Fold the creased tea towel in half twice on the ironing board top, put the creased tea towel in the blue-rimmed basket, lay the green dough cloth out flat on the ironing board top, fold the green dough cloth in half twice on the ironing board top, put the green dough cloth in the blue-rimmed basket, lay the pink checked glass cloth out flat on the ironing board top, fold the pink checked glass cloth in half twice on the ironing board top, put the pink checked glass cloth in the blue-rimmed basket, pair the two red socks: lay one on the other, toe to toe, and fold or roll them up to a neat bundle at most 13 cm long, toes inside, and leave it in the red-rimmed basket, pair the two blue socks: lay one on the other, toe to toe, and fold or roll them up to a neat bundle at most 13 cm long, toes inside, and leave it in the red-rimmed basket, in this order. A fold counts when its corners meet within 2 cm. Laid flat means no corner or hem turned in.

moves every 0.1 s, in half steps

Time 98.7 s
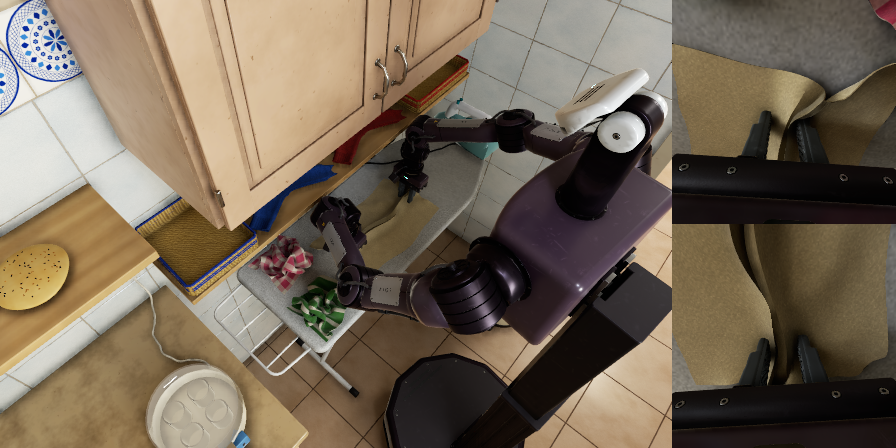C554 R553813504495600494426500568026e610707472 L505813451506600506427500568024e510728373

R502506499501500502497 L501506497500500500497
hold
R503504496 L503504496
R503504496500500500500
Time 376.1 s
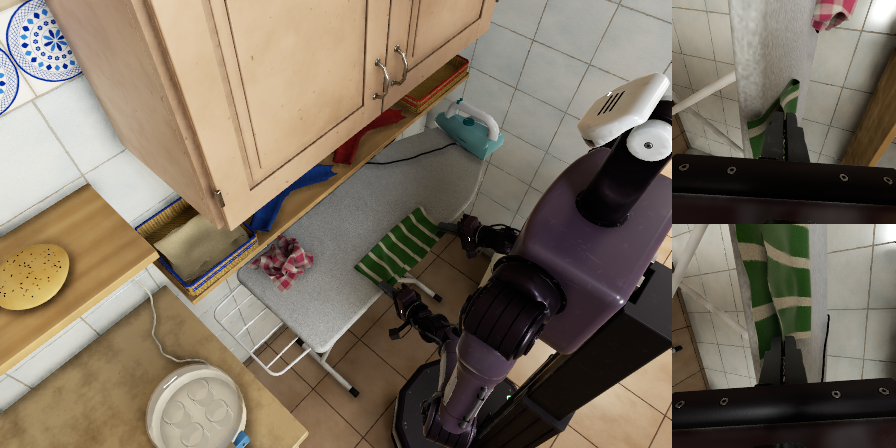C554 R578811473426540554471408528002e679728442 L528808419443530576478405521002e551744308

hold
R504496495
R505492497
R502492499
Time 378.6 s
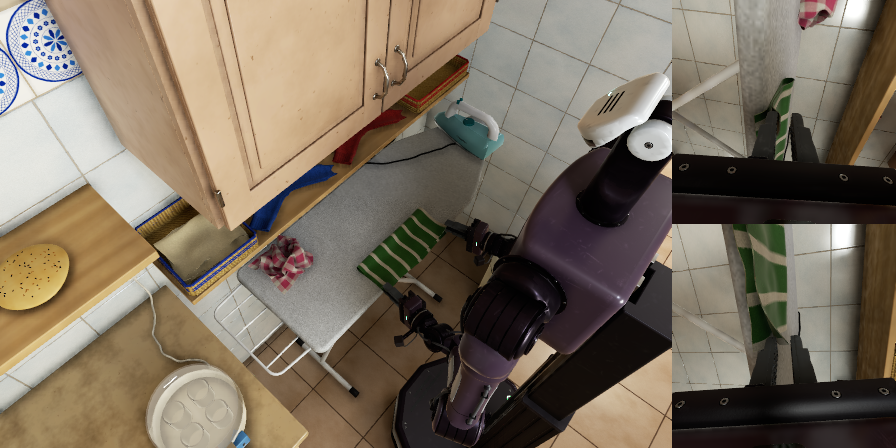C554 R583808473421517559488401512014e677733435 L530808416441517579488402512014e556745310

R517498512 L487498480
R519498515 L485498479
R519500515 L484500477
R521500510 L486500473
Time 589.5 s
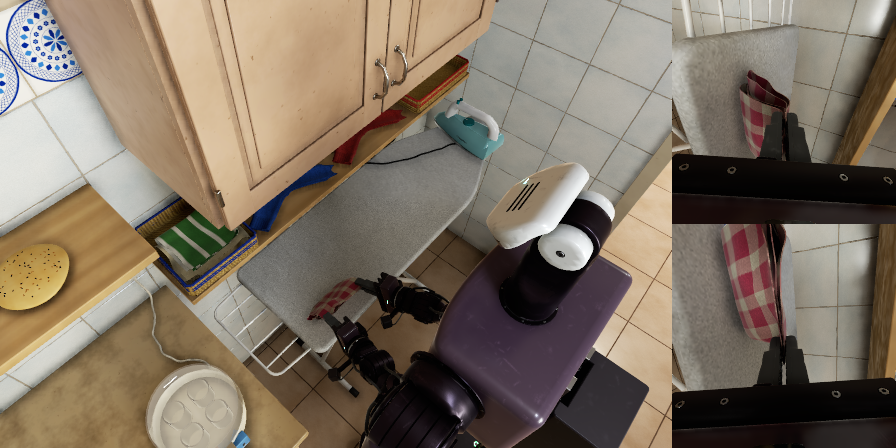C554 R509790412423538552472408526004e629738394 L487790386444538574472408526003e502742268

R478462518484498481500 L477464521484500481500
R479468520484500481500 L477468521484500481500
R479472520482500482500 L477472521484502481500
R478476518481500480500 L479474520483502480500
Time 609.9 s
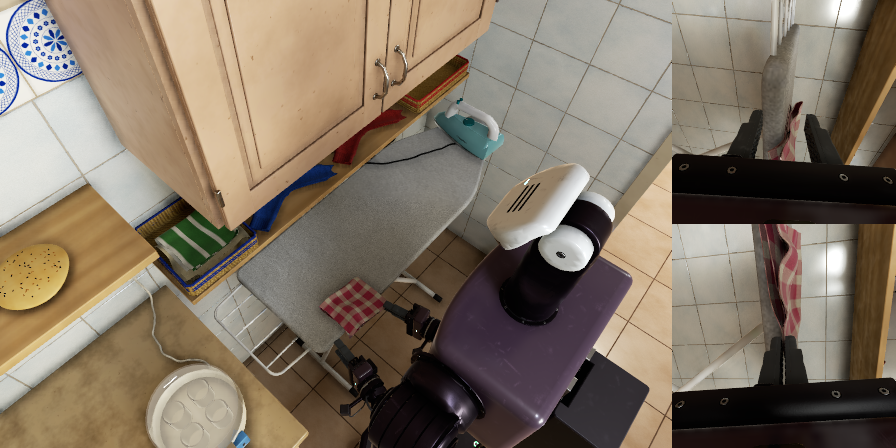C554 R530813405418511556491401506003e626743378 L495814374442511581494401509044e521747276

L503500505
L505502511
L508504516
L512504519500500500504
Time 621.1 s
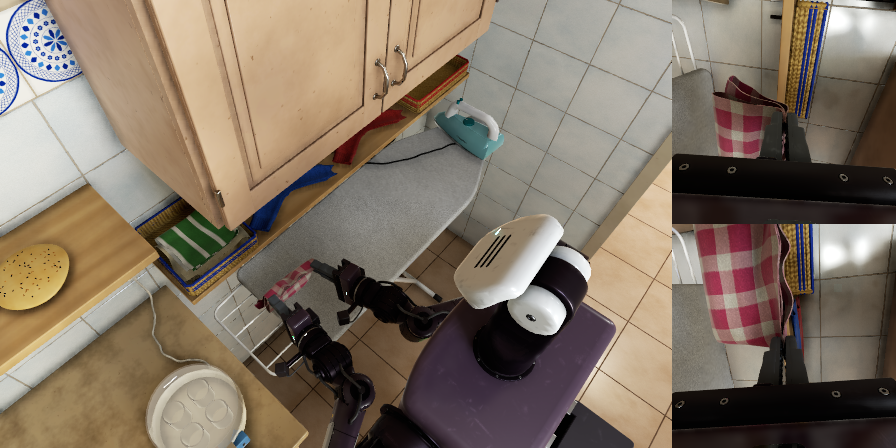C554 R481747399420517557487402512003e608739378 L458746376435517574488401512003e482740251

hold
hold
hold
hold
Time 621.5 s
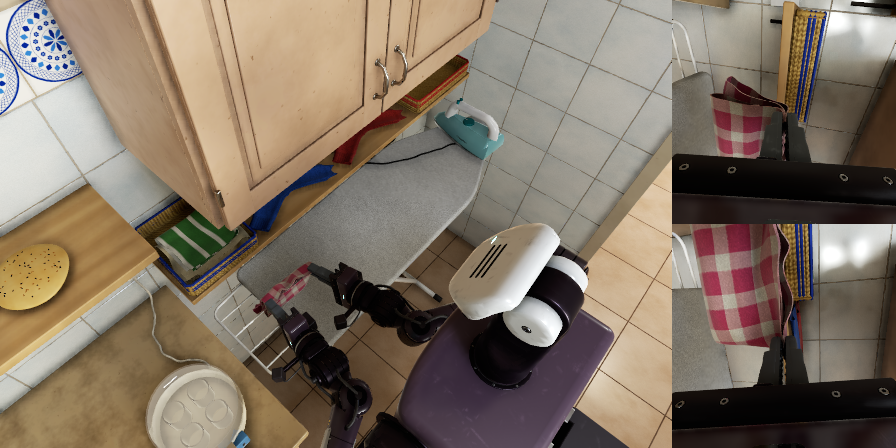C554 R480746397420517558487402511003e607740378 L456746374435517574487401512003e482740251

hold
hold
hold
R500496496 L500496496
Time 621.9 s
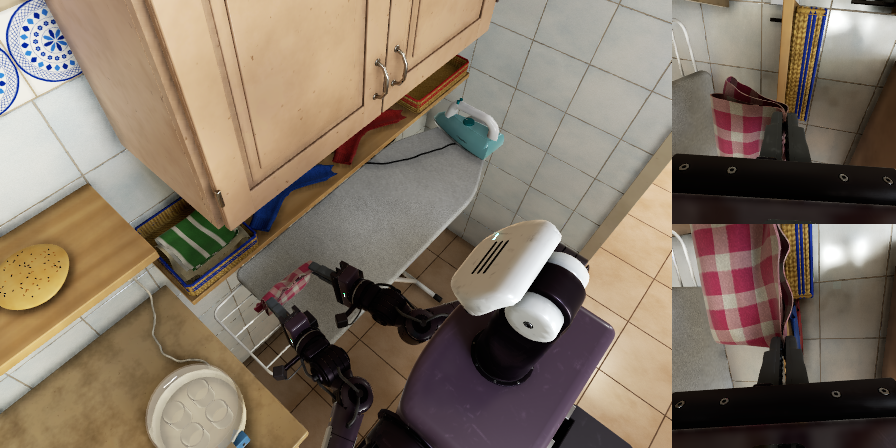C554 R480746398420517558487402512003e608739378 L457746374435517574488401512003e482740251

R496486493 L497486495
R494474492501500502500 L494474492501498502500
R489462492 L488462490
R484452490504500503500 L484452490504498503500
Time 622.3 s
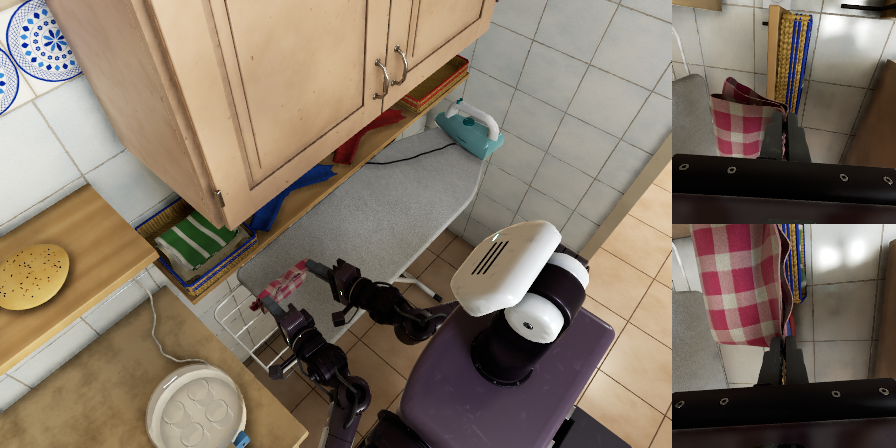C554 R478740396420516558488401511003e605740377 L455740373434516574488401511003e481740250

R479442490 L479444490504498503500
R477440489502500504500 L475440490502496504500
R475440490503500505500 L474440493502496504500
R474440493505500504500 L473440496505496504500
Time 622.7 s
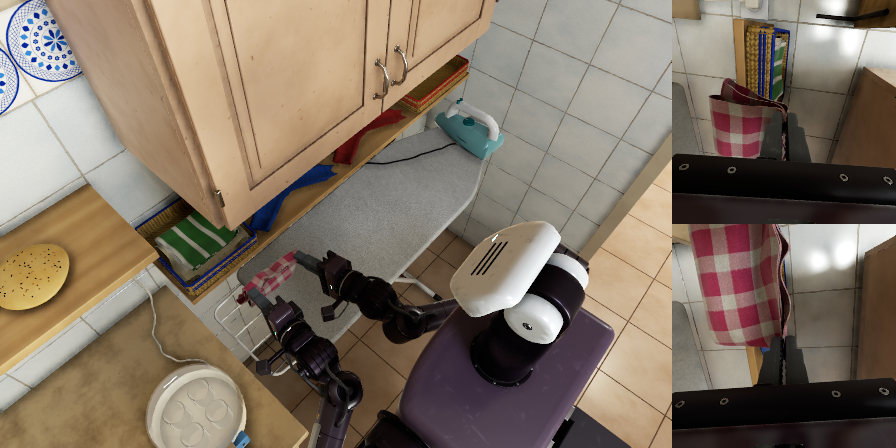C554 R472727394419513558491401509003e597743375 L449727371432513572491401509003e478738251

R470438498505500504500 L469438496505498504500
R466436499505500504500 L466438499505498504500
R461440502505498506500 L462440504505498506500
R459448507505498506500 L460446509505498506500e466484513
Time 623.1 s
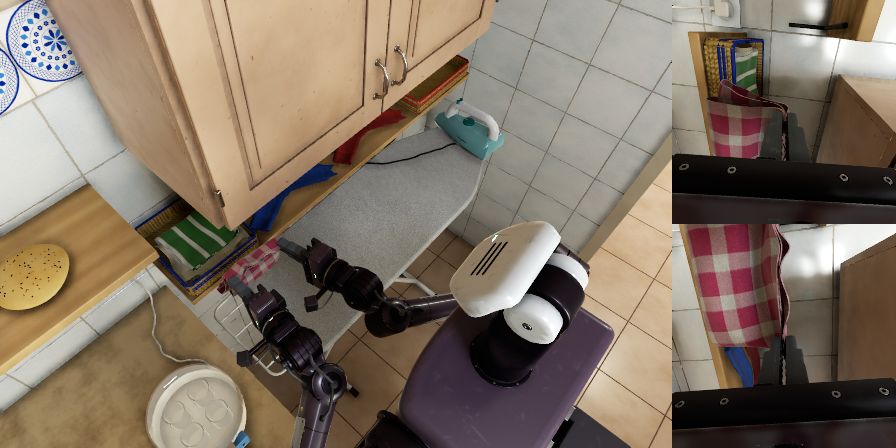C554 R463714395419507558495400505003e585744375 L440714372431507572495400505003e473736253

R461464515505500504500 L460464514
R461478520502500504500 L461480520502498504500
R458488528502500504500 L458488528
R455492534 L455492534
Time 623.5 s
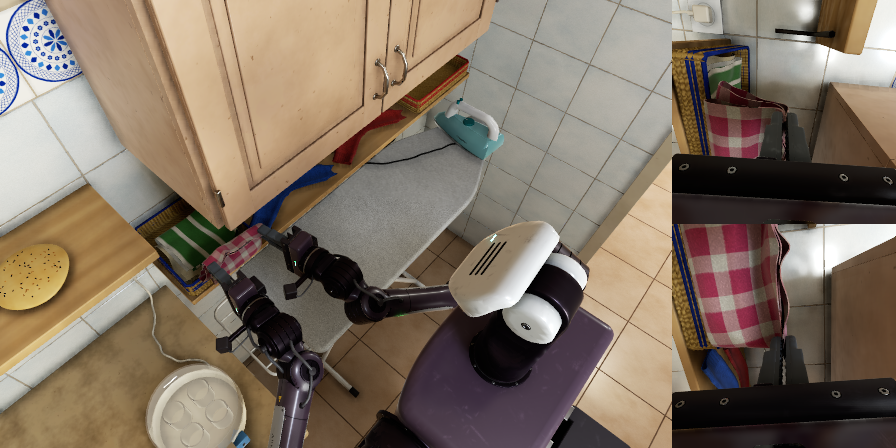C554 R453710401419504558497400503003e576742376 L430709378430505571497400503003e468734257

R453494540 L453494540501500502500
R450496543 L450494543
R450496543 L450496543503500501500
R452496542 L454498541
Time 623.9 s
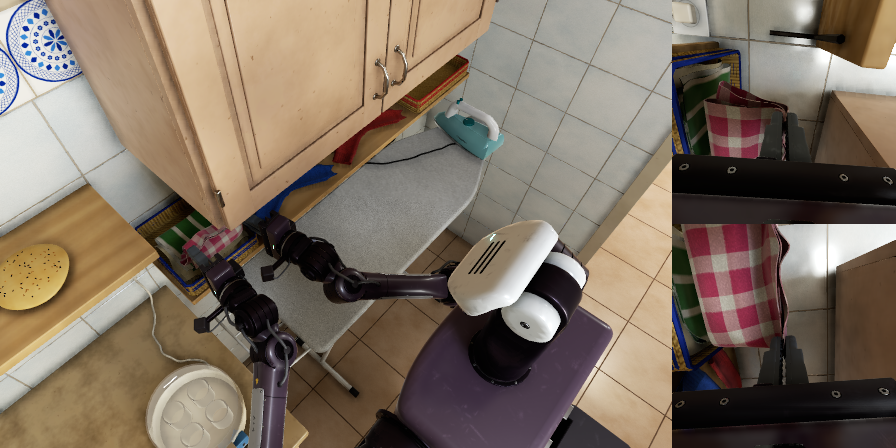C554 R441709411419504558497400503003e568739380 L418709388429504571497400502003e464732264

R455498543 L455498543499500498500
R456500545499500498500 L454498546496500497500
R454502546496500497500 L454502546496500497500
R455504543496498497500 L456504545496500497500
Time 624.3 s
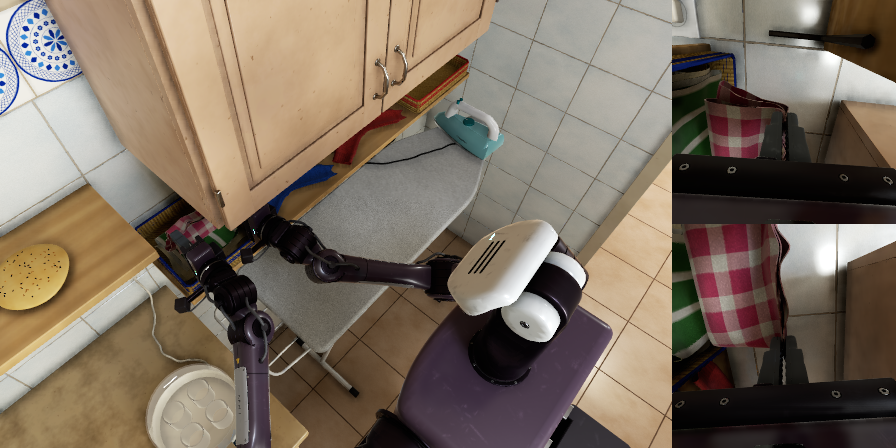C554 R430709421419507558495400505003e559735382 L406710398429507570495400504003e462730274

R460504541495498496500 L460504541495500496500
R466506535495500494500 L466504535495500494500
R472510528490500489500 L472510528490500489500
R476514523486500485500 L478516523486500485500
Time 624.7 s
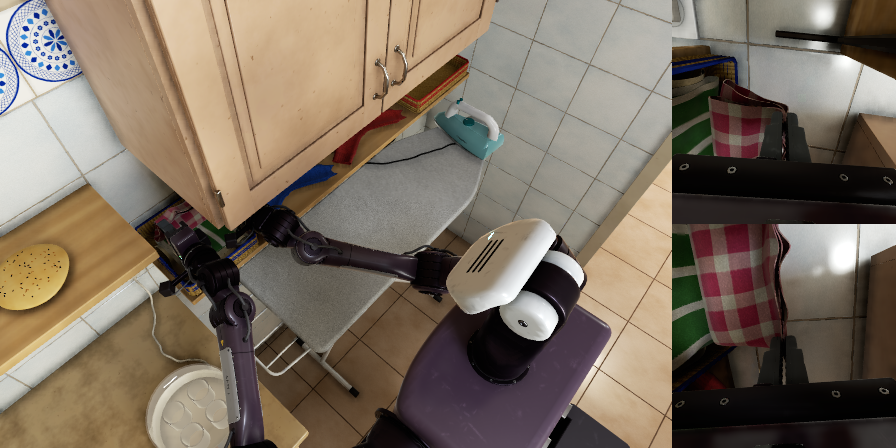C554 R421712429420516557489401511003e551731383 L398712406430516569488401511003e461727283

R482518518484500481500 L482518518485500483500
R487520514485500483500 L487518514485500483500
R492516511489500488500 L491516509486500487500
R496512505493500490500 L496512506491500491500
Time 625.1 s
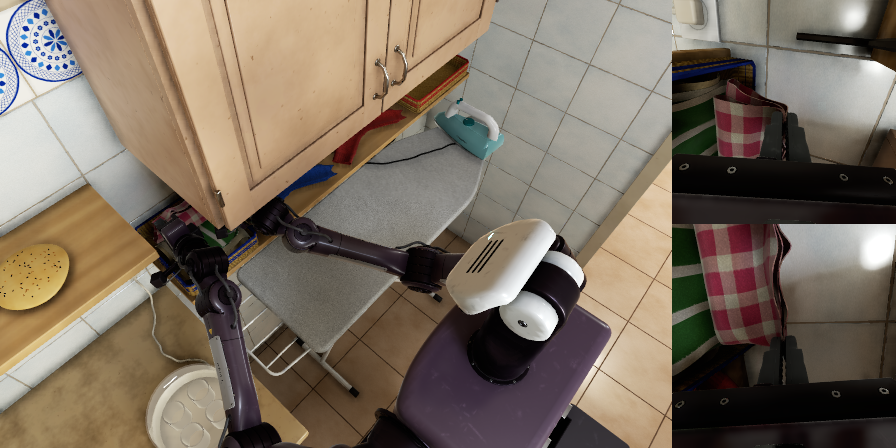C554 R418716432422530555478405521003e546727383 L394716409432531567478405521003e460725289

hold
R504500500497500499500 L504500498499500498500
L504498498
hold
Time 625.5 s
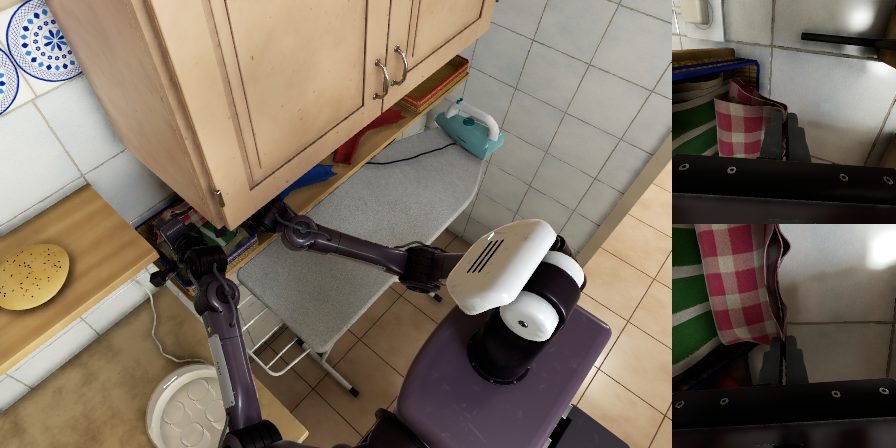C554 R418717432423532554476405522003e545726383 L395717409433532567476405522003e461725290

hold
hold
L502496499
L501496497
hold
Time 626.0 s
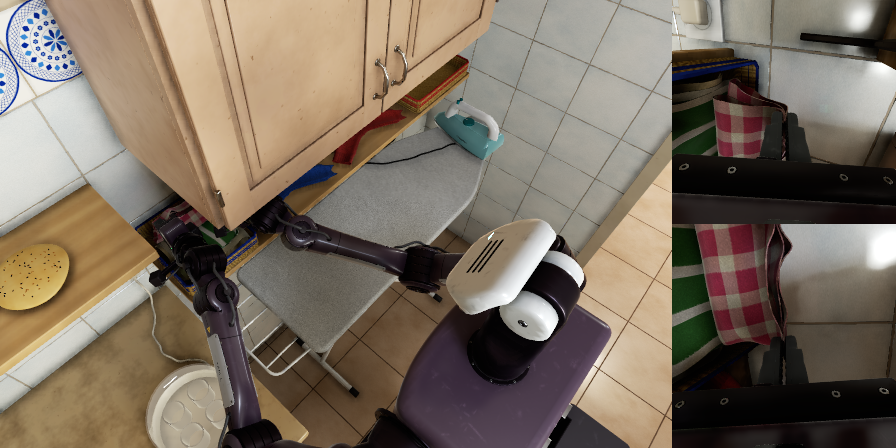C554 R418717432423532554476405522003e545726383 L394717409433532567476405522003e460725290

hold
hold
R501504502497500495500 L500504500495500496500
R499510503492500488500 L498512501490500489500
R500516500486500485500 L501518502486500485500
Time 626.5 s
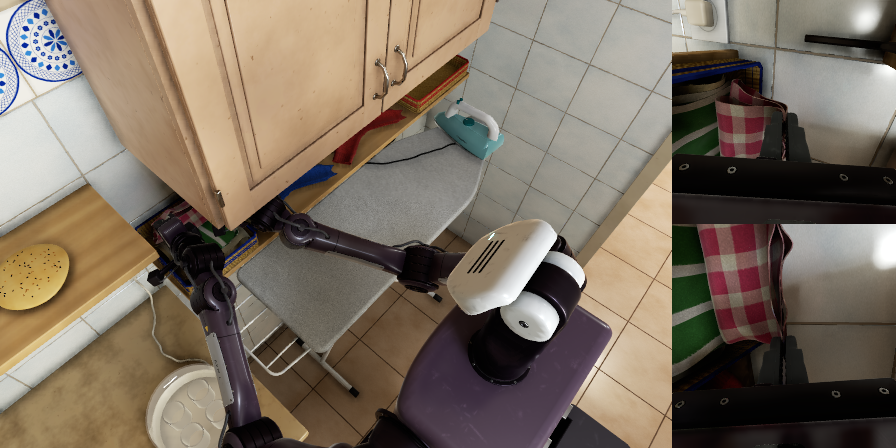C554 R417718432424537554473407525003e543725383 L394718409434537565473407525003e461724292

R502522499482500482500 L504524500484500481500
R505524497482500482500 L507526496482500482500
R508528494484500481500 L508528494482500482500
R513530491484500481500 L512528489484500481500
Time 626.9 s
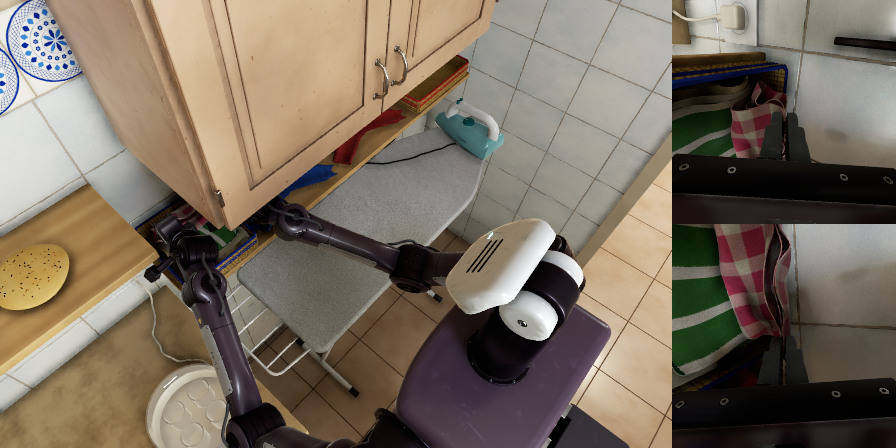C554 R417724432430554548460416537003e539722381 L394724409440554559461416537003e462723297

R518530486484500481500 L518530486484500481500
R522528482485500483500 L520530483484500481500
R525528478486500485500 L523528479485500483500
R528526479486500487500 L527526477486500487500
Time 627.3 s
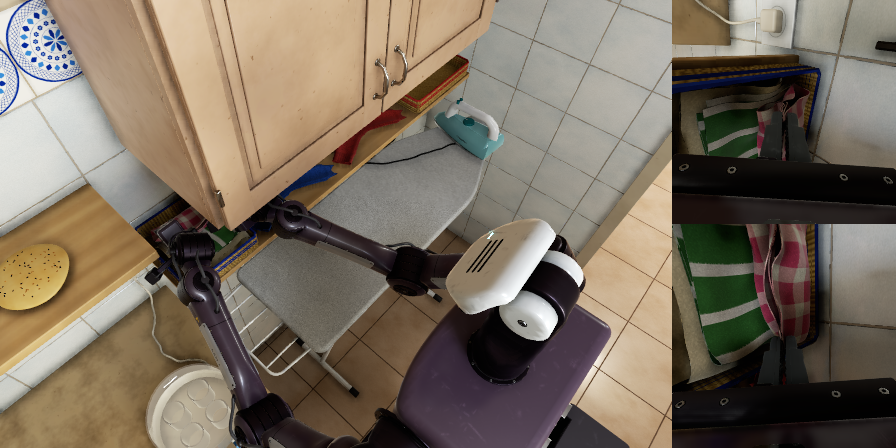C554 R421731428438567540450427546003e538722379 L398731406449568552450427546003e466724301

R527522477489500488500 L526522476487500488500
R527520477490500489500 L527520477490500489500
R527520477491500491500 L527520477491500491500
R527518477491500491500 L526518476492500493500
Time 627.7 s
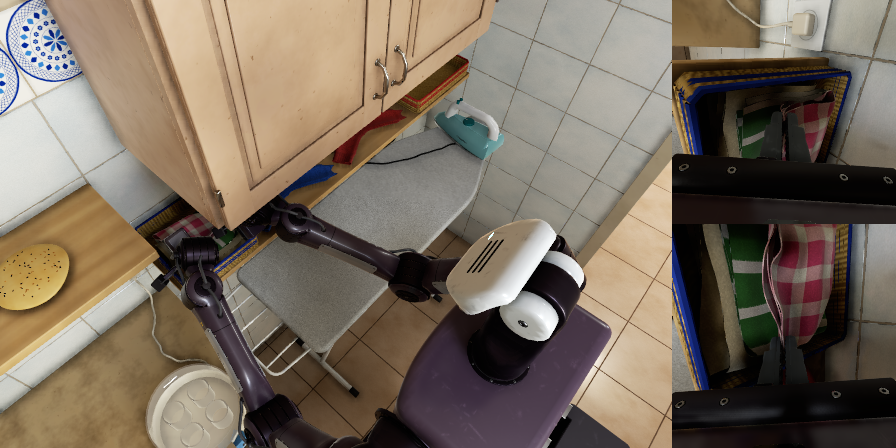C554 R426736424444575535444435551003e539725377 L403736400454576547444435552003e469727301

R527518477494500492500 L527514477494500492500
R524512481495500494500 L524512481495500494500
R520508486 L519508484495500496500
R512502492499500498500 L511504490
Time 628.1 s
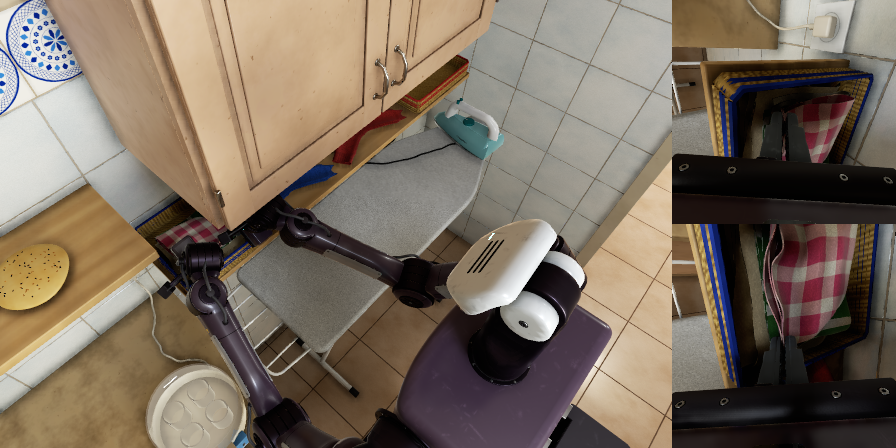C554 R431739419447579531442439554003e541728375 L408740396458580544441440554003e473730300

R505500497499500498500
hold
hold
R504498498
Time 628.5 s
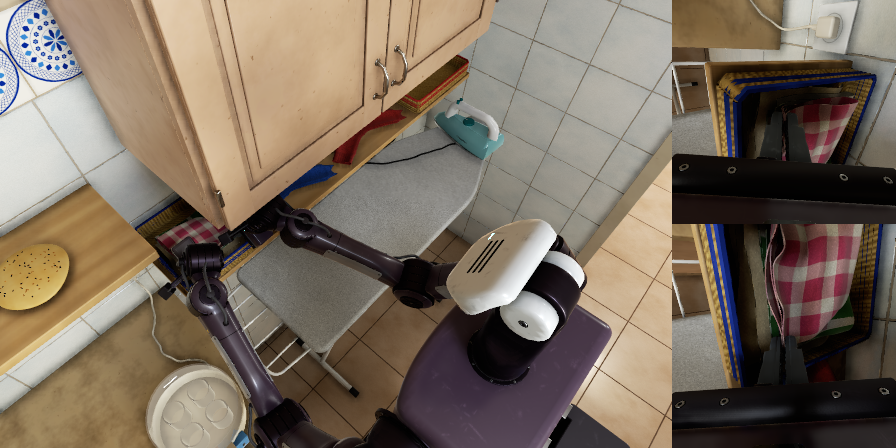C554 R431740419448579531441440554003e541728375 L408740396458580543441440554003e473730300

hold
L506498499
L506498499
hold
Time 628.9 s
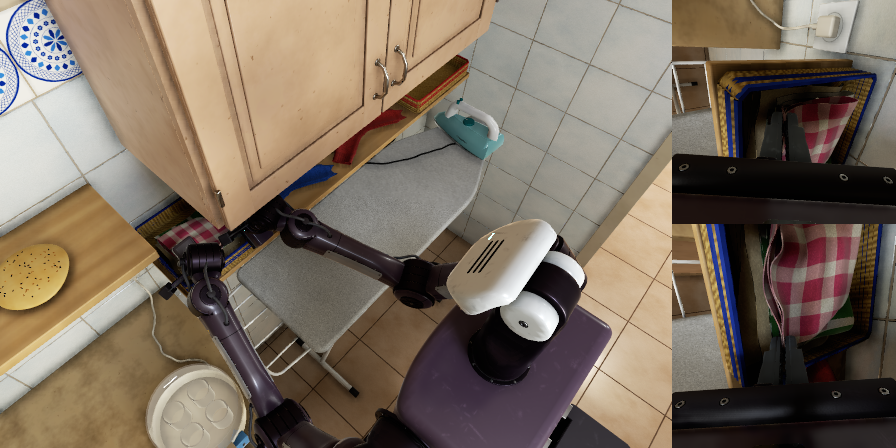C554 R431740419448579531441440554003e541728375 L408740396458580543441440554003e473730300

hold
R505492497501500502510 L504492495501500502510
R507484496504500503519 L506484495502500504518
R507484496504500503500 L506484495504500503500
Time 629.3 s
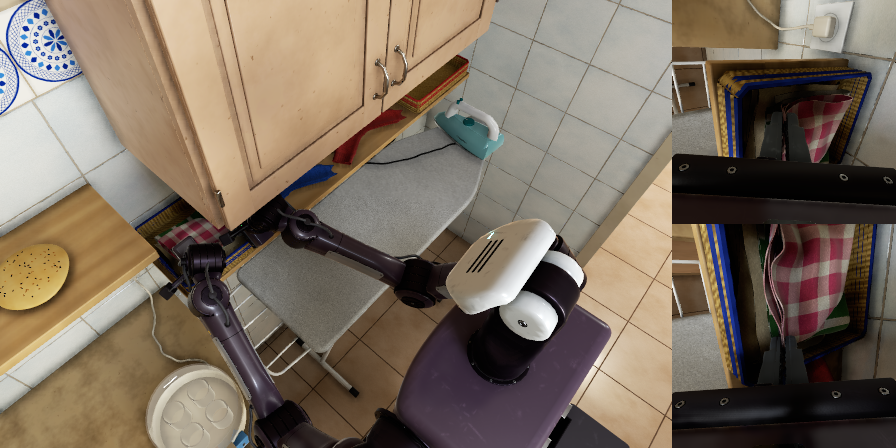C554 R432738419447578533442438553003e542728375 L409738395457579544442438554003e473730299

R505488497502500504500 L505488497504500503500
hold
hold
R502498499
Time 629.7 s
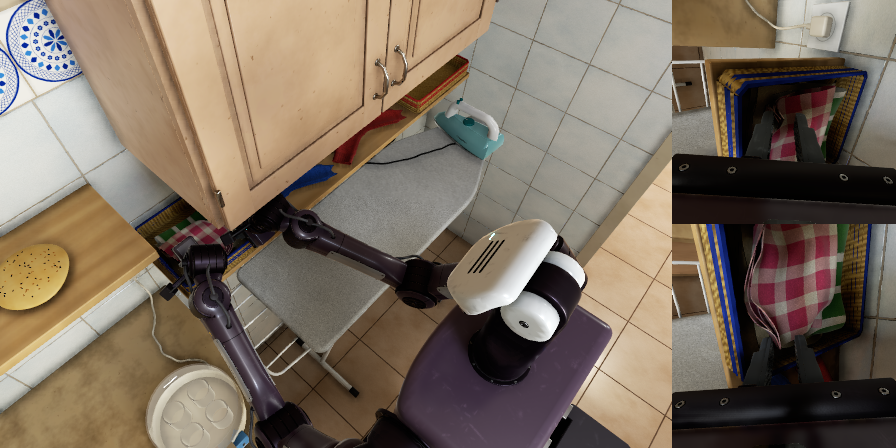C554 R432737419446577533443437553022e543729375 L409737395456578545443437553021e473731299

hold
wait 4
R504498498
hold
hold
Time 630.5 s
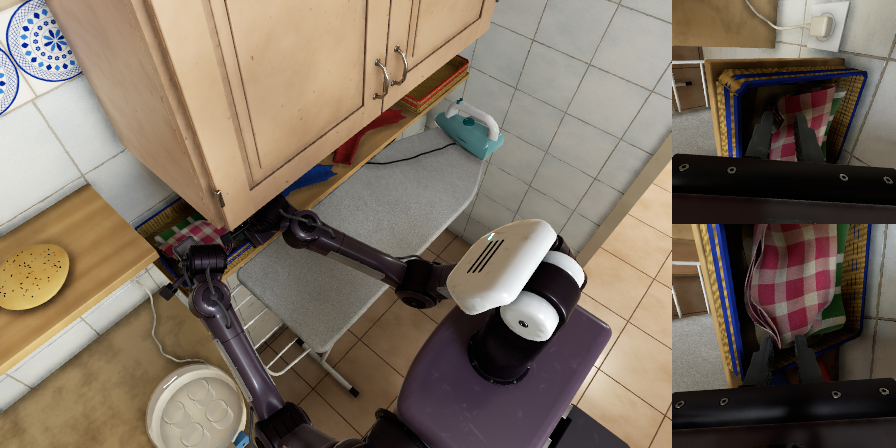C554 R432737418446577533443437553022e543729375 L409737395456578545443437553021e473731299

R509486495505500504500 L508486494505500504500
R515474490510500511500 L512474489510500511500
R518468486514500515500 L517468485513500516500
R520466486515502517500 L518466482515500517500
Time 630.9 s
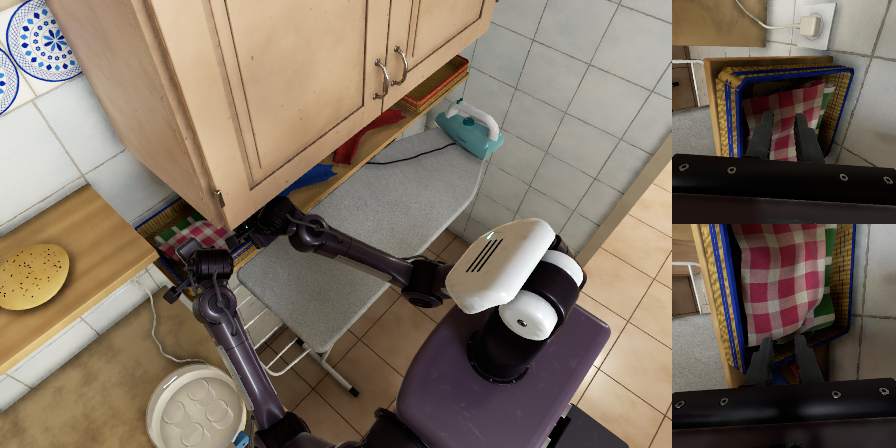C554 R434732417441571538447430548022e548731377 L411733394451571550448430549021e473733293

R520468486517500520500 L517468485518500518500
R517474485519500520500 L518472486517500520500
R519474484519500520500e540506529 L520474483517500520500
R522474482517500520503 L521476480519500520504
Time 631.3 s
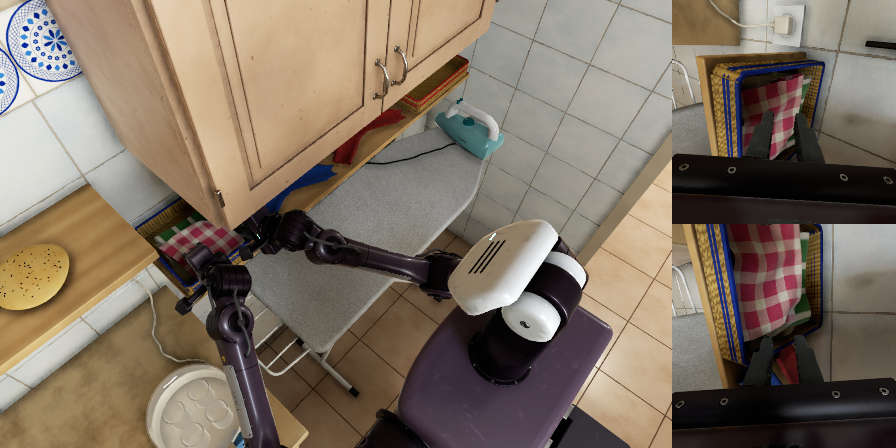C554 R438726413431555547459417538022e558734384 L414726390441556558459417538021e468734279

R528476475517500520500 L527476477519500520500
R531478473518500518500 L532478475517500520500
R533484472514500515500 L535486471515500517500e467470440
R533492472511500512500 L535492471511500512500e476474454
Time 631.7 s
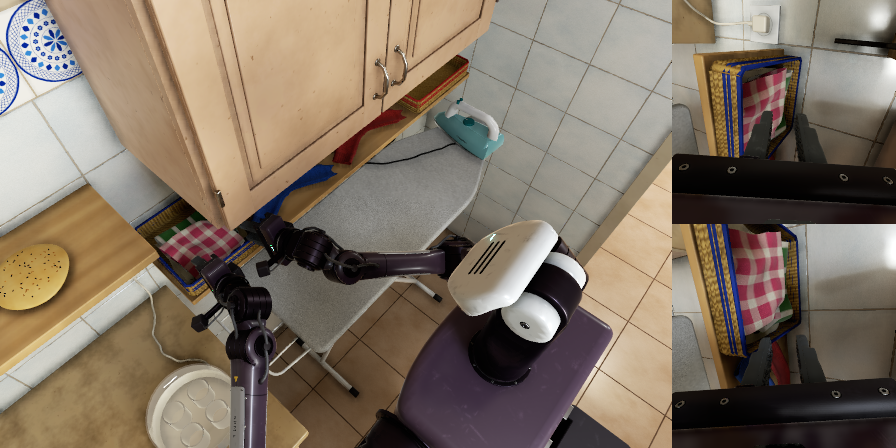C554 R444722407425539553471408527025e567732393 L421722384434539565471408526025e459727262

R534496469509500509500 L535496471509500509500
R534498469506500508505 L532496470506500508505
R536498468505500506500 L534498469505500506500
R536500468505500506500 L536500470505500506500
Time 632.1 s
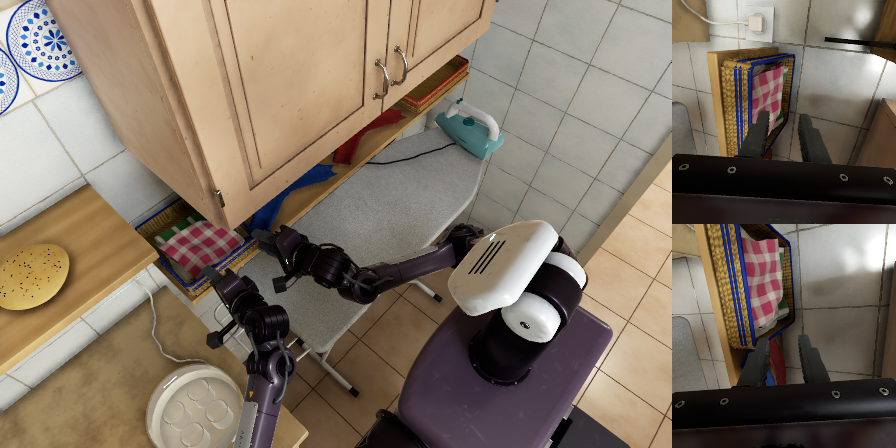C554 R451721401422531554477405521030e571728400 L428722378433531567477405521030e454721255

R531500473505500504500 L531500473505500504500
R525500478504502503500 L523500479504500503500
R514500488 L514500488
L505500497501498502500
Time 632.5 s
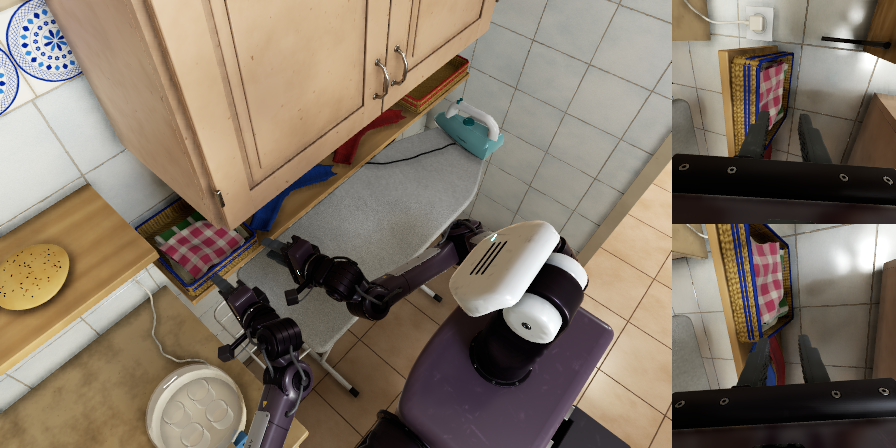C554 R456722396422528556480404519030e571726401 L433722373432528568479404519030e453719252

hold
hold
hold
B501496500
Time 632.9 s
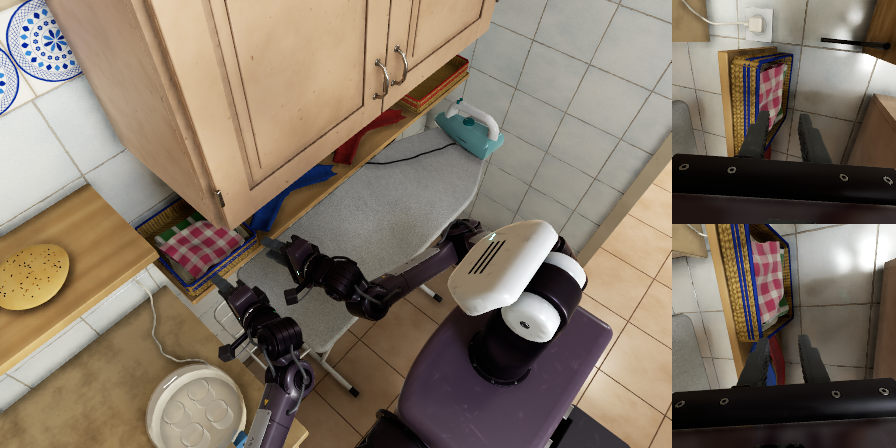C554 R456722397422528556480404519030e571726401 L432722373431527567480404518030e453720253

B502487500
B504477500
B505469500
L512498510 B506461500
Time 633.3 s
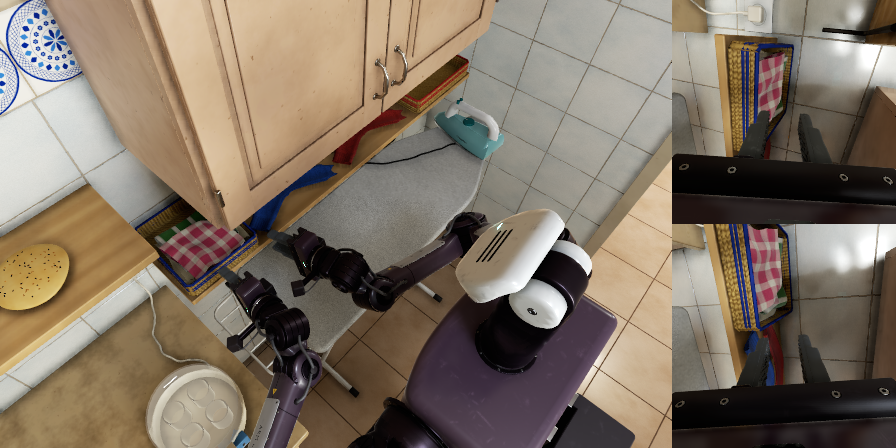C554 R461722403422528556479404519030e577726409 L437722380432527568479404518030e458720261

B507454500
B509448500
B509444500
B510441500
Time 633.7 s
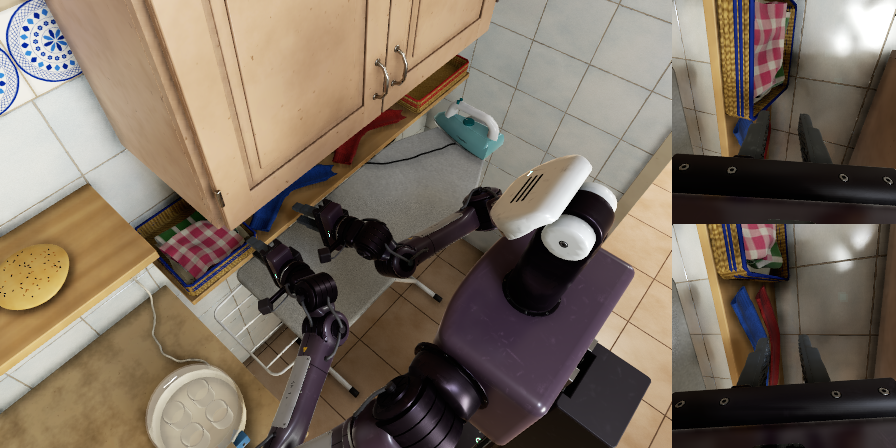C554 R474722423422528556480404519030e589726428 L450722400431527567480404518030e471720280

B510439500
B510438500
B510439500
B509441500
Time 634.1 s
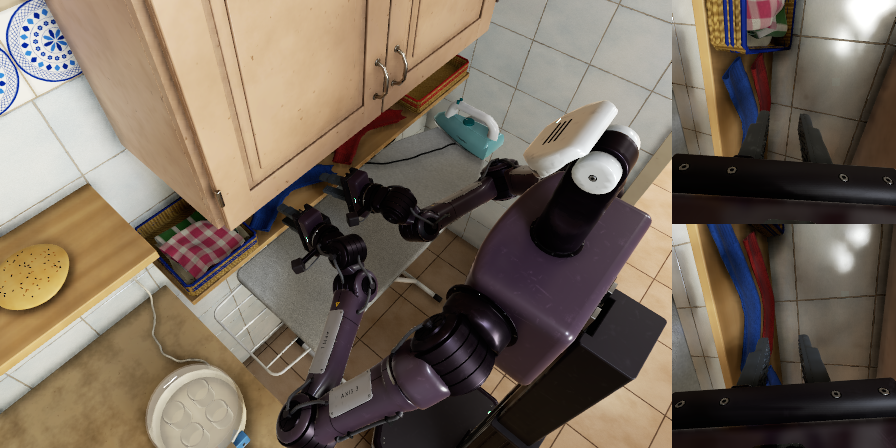C554 R489722447422528556480404519030e604726451 L466722423431527567480404518030e486720303

B509444500
B508449500
B507455500
B506462500
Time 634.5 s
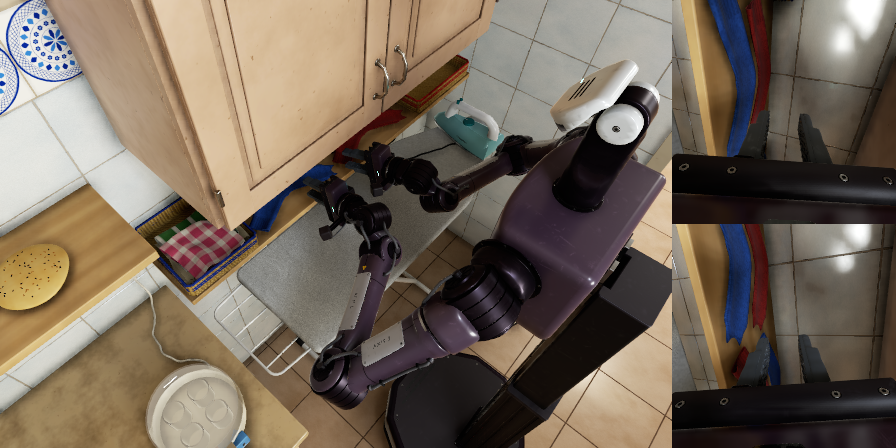C554 R503722467422528556480404519030e617726471 L479722443431527567480404519030e500720322

B505470500
B504478500
B502487500
hold
